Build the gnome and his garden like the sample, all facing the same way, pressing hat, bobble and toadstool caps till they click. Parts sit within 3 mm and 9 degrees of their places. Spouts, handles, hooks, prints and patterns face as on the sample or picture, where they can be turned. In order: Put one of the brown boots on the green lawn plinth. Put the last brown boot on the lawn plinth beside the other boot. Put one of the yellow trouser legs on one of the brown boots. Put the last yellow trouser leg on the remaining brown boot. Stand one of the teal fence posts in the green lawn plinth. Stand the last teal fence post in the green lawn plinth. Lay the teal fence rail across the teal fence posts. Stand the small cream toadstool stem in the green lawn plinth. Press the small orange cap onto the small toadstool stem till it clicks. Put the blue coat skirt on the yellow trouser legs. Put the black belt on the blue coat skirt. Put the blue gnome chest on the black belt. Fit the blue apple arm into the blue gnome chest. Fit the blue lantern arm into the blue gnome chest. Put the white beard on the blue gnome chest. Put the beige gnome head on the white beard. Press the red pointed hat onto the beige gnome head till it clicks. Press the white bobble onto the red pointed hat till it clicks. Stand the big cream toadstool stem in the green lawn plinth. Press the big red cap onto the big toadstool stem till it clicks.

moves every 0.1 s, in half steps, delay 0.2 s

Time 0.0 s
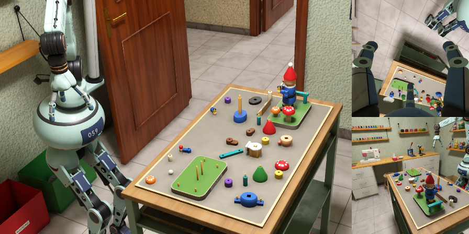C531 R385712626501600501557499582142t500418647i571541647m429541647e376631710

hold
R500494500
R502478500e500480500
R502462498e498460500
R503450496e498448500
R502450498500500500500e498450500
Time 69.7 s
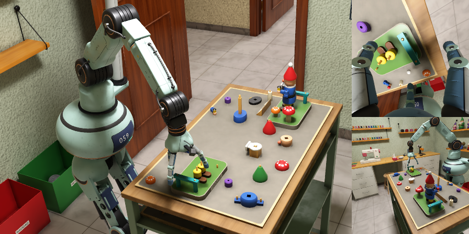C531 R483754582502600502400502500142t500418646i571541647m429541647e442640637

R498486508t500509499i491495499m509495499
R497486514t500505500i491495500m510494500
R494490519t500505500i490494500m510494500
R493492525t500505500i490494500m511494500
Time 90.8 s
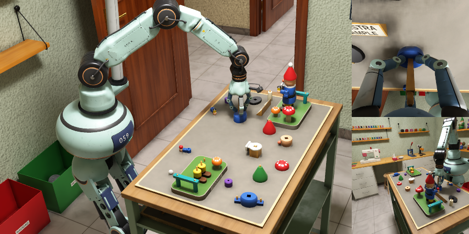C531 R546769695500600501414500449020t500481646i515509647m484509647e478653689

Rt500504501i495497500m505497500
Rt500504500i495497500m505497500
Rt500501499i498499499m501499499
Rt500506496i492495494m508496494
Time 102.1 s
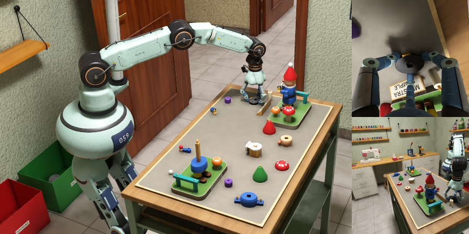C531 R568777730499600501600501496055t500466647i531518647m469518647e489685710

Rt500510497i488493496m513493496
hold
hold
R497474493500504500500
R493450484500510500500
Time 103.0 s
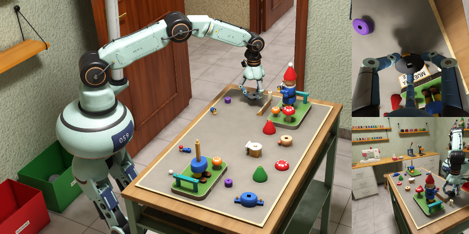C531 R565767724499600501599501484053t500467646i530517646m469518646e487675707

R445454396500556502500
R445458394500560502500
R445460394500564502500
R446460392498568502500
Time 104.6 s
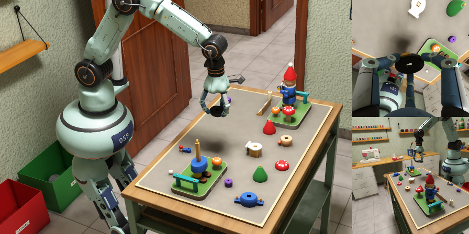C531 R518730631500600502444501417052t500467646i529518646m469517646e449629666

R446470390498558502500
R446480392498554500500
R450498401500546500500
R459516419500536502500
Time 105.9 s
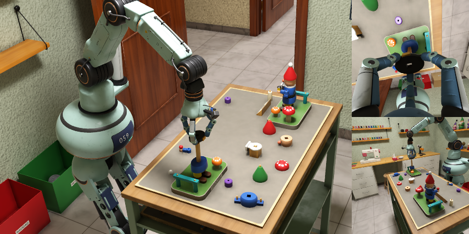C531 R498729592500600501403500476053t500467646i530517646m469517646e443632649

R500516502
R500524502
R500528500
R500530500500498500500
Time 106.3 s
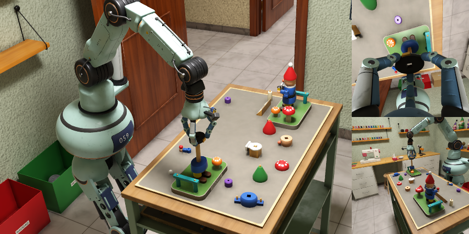C531 R498732592499600501403500476053t500467646i530517646m469517646e444633648

R500538500
R500546500
R500550500
R500550500
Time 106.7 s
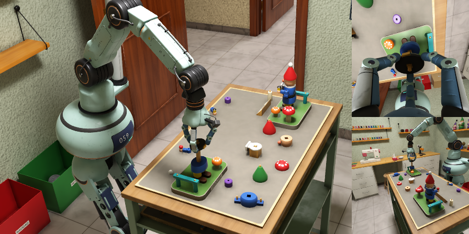C531 R498740592499600501403499475053t500467646i530517646m469517646e445635647

R498552502
R498548502
R500534500
R500520500
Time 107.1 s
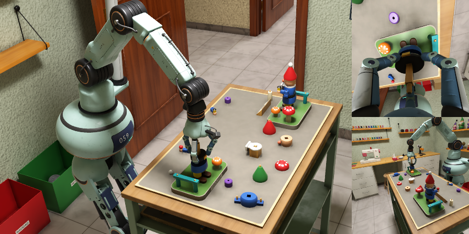C531 R498751592499600501403499475053t500467646i530517646m469517646e448639644

R500510502
hold
hold
R500500500t500506498i491496497m509494497
Rt500502499i497499499m503498499
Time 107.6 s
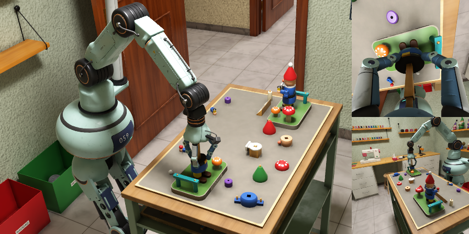C531 R498754592499600501403499475053t500467646i530517646m469518646e450641642

Rt500499500i501501500m499501500
Rt500497500i503501500m497502500
Rt500497500i503501500
Ri502501500m498501500
Rt500497500m499500500
hold
R500496498
R500472498
R500444500
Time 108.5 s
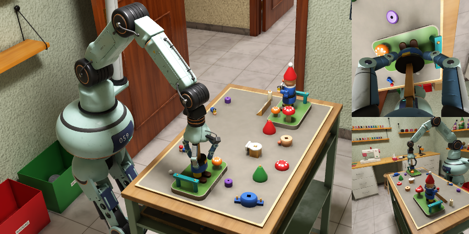C531 R498755593499600501403499475062t500461646i534519646m466519646e450641642

R500410502498502500500
R502390500496502497500
R509386494497502495500
R517404485499502496500t500498500i502501500m499501500
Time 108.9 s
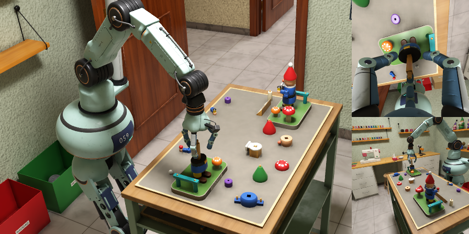C531 R498740592500600500403500476062t500461646i534519646m466519646e446636646

R539438467499502496500
R558482452496502497500
R575526439497504495500
R585556431495504493500
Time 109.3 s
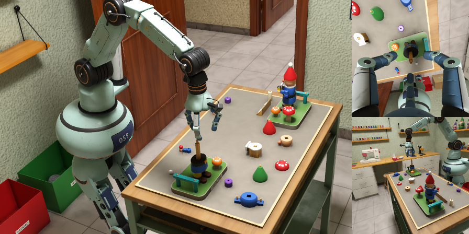C531 R504722588504600498403503477064t500460646i535520646m465520646e443632649

R583574428495504493500
R580584432496504491500
R575592439494504491500
R567598446494502491500
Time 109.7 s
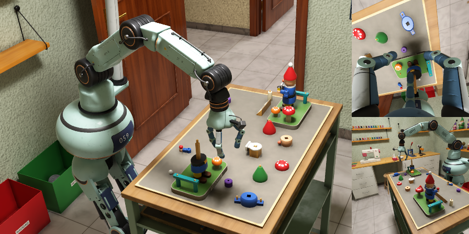C531 R522734573507600495402506480065t500459646i535520646m465520646e456650637

R553602455495502493500
R541602465495502493500
R525586478
R512562492
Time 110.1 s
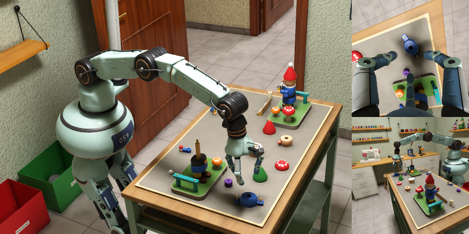C531 R535755562512599492402510482065t500459646i536520646m465520646e465677628

R505532497498502498500
R502512498
hold
hold
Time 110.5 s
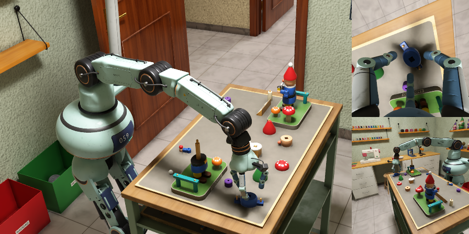C531 R537766560514599491402512483065t500459646i536520646m465520646e468690626

R500516500
R500530502500498500500
R500534502
R500528500
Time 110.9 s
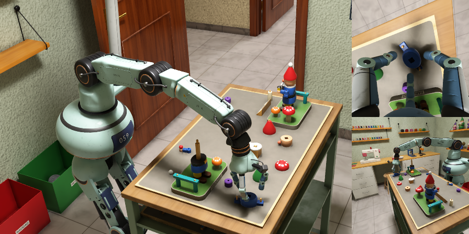C531 R537768560514599491402512483065t500459646i536520646m465520646e468690626

R500522500
R500516500
hold
R500504500
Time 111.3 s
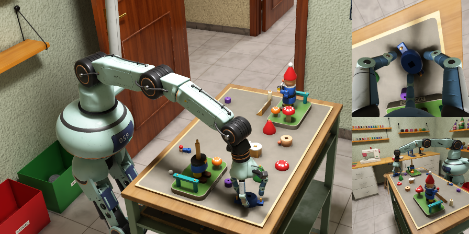C531 R537773560514599491402512482065t500459646i536520646m465520646e468693625

Rt500505500i495498500m505497500
R498500500t500511500i490495500m510494500
Rt500511500i490495500m510494500
Rt500501500i498499500m502499500
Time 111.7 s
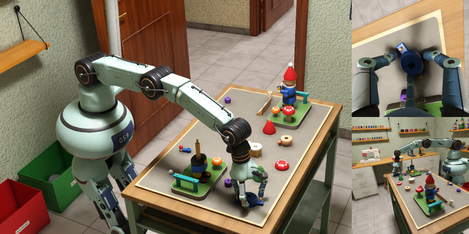C531 R537774560514599491402512482060t500462646i533519646m467519646e468694625

Rt500504499i493496498m507496498
Rt500510497i487492495m513493495
Rt500513496i484491494m516491494
hold
Rt500511496m514492494
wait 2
R498474502500496500500
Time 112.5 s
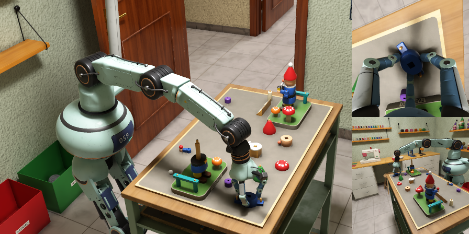C531 R537774560514599491402512482046t500469646i527516646m474515646e468694625

R491446506500488500500
R476420520500474502500
R459406533501460504500
R447398545501450504500
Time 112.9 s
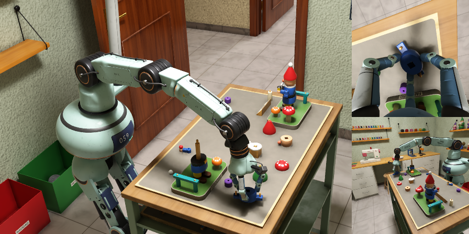C531 R536767561514599492404512476046t500469646i527516646m474515646e467688626

R438400549502442502500
R435400551502436502500
R433402552502434502500
R434406555502434502500
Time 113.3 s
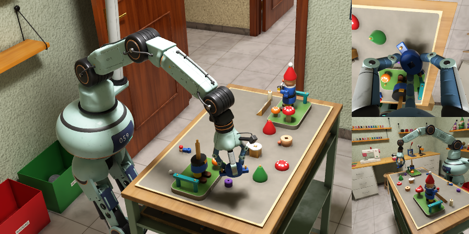C531 R524745571515599497420510441046t500469646i527516646m474515646e459661632

R430406556502432500500
R428416557504436499500
R430432558504446499500
R440466549502458498500i486490494
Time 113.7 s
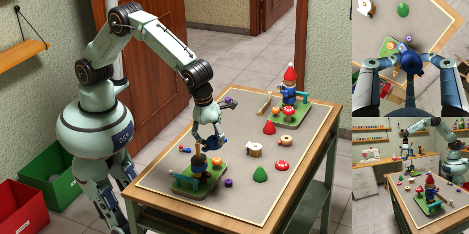C531 R509726583515599504458510410046t500469646i527516646m474515646e447640641

R454504536500468498500
R473534521502476500500
R488542508502484500500
R496530501502492500500
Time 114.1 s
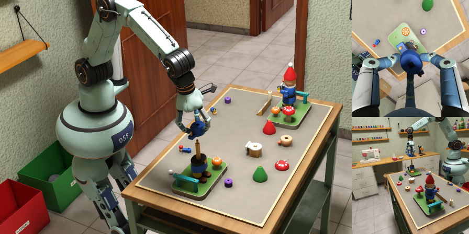C531 R497721593515598509486512402046t500469646i528515646m474515646e437629649

hold
hold
hold
R502504500500500502500
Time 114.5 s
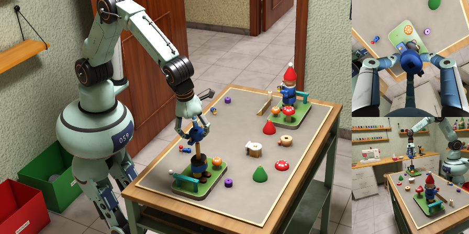C531 R497726593514598511491513401046t500469646i528515646m474515646e438630648

R504508501
R504516501500500502500
R500524500
R500528502
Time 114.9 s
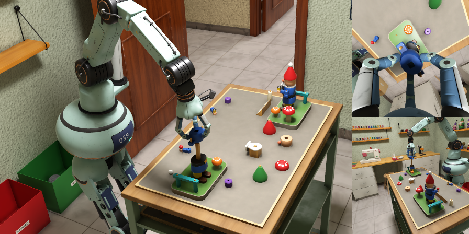C531 R497727594514598511491512401046t500469646i528515646m474515646e438630648

R500530502
R500542500
R500556500
R500564500
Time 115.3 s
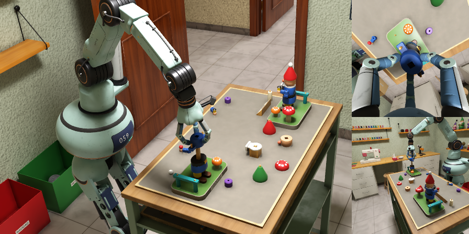C531 R497734594513599511491512401046t500469646i528515646m474515646e440632646

R500560502
R500542502
R500522500
hold
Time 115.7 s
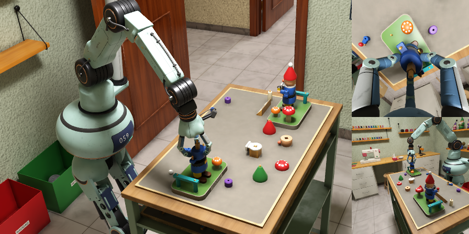C531 R497747594513599511491512401046t500469646i528515646m474515646e443636643

R500502500
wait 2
Rt500506499i492496498m507496498
Rt500499500i499500500m501500500
Rt500498500i502501500m498501500
R500500500t500496500i503502500m497502500
hold
Rt500499500
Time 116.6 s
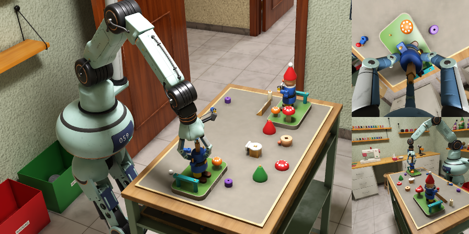C531 R497748594513599511491512401049t500467646i529516646m472516646e444637642

Rt500499500i501501500m498501500
Ri501501500m498501500
R500496500i500500501
R500478500
R500456500
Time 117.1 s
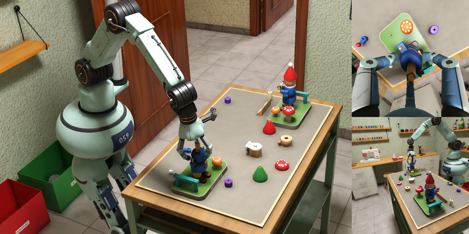C531 R497748594513599511491512401056t500464646i532518646m469518646e444637642

R500432500
R498418502i500500499
R487424506500504500500
R471438511500508502500t500505500i494497499m504498500
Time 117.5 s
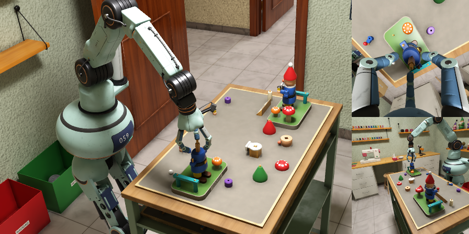C531 R497737594513599511491512401056t500464646i531518647m469518646e441634645

R454456518500518502500t500511500i490494500m510495500
R443472522499526504500t500511500m510495500
R451496519499524504500t500502500i497499500m503499500
R471514511500516502500t500506498i492495497m508495497
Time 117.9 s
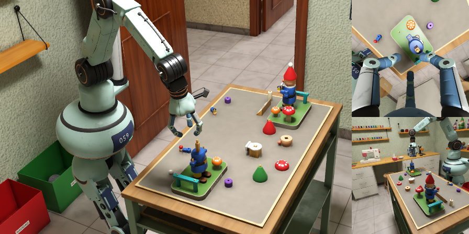C531 R489725597513599509481511402042t500471646i525514646m474515646e434627652

R487516504502510500500t500502500i498499500m502499500
Rt500507498i493496497m507496497
Rt500500501i502501501m499500501
Rt500502499i496498499m503498499
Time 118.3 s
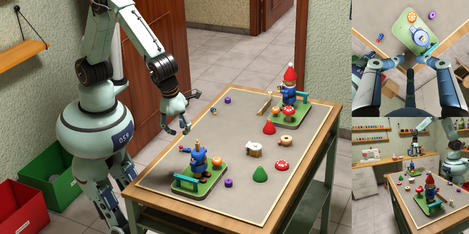C531 R484727599513599508471511405030t500476646i519511645m480512645e430623655

Rt500497501i503502502m497502502
Rt500498501m498501502 B500503500
B500508500
R502500502 B500514500
B500520500
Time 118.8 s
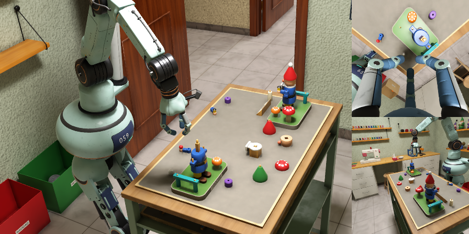C531 R484727599513599508471512405029t500476646i519511646m480512646e431623655

B500525500
B501529500
B501532500
B501534500
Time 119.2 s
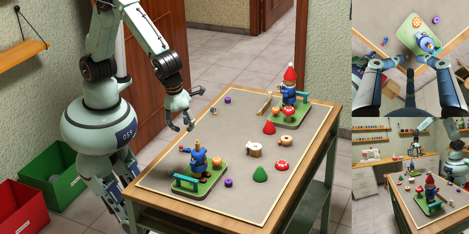C531 R488727606513599508471512405031t500476646i520512646m479512647e435623662

B500535500
B500536500
B501535500
B501534500
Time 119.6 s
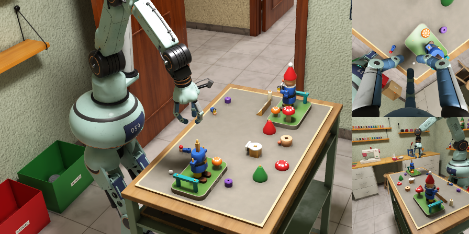C531 R497727620513599508471511405031t500476646i520512646m479512647e444623678

B501531500
B501528500
B500523500
B500517500
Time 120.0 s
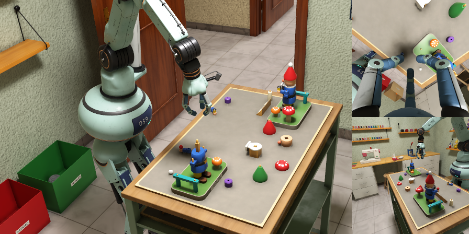C531 R504727631513599508471511405031t500476646i520512646m479512647e450623687

B500512500
B500507500
hold
hold
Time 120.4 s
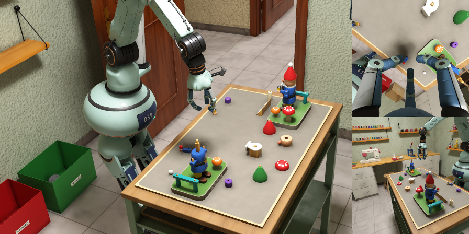C531 R508727638513599508471511405031t500476646i520512646m479512647e454623694

hold
R483504503500508500500
R466514508500516502500
R447546512500530502500
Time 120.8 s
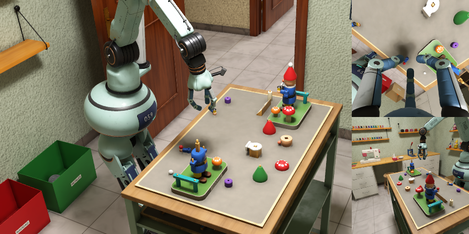C531 R508727638513599508471511405031t500476646i520512646m479512647e455623694

R434582514497542504500
R430602515497550504500
R430610515498556502500
R436604514498552502500
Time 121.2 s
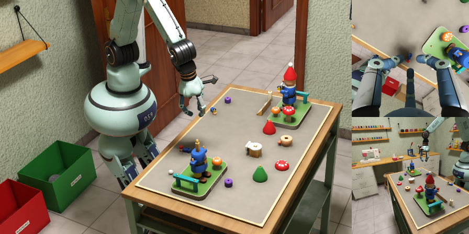C531 R496739640513599503447510416031t500476646i520512646m479512647e452623694

R447594512498542502500
R462578509498530502500
R477558506498520502500
R487530502
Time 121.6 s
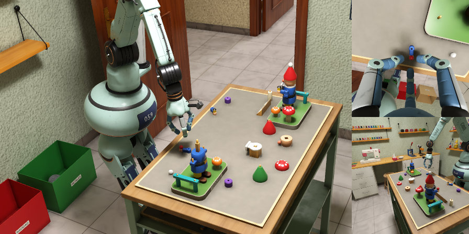C531 R484759643512599498422509437031t500476646i520512646m479512647e454626688

R496510501500502500500
hold
hold
hold
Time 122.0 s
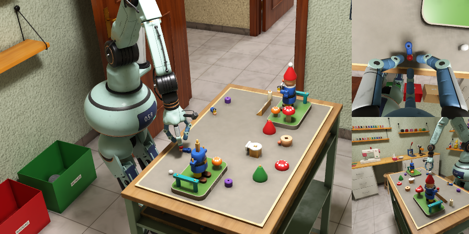C531 R481767643512599497417508445031t500476646i520512646m479512647e455629683

hold
R502498500
hold
R502500500
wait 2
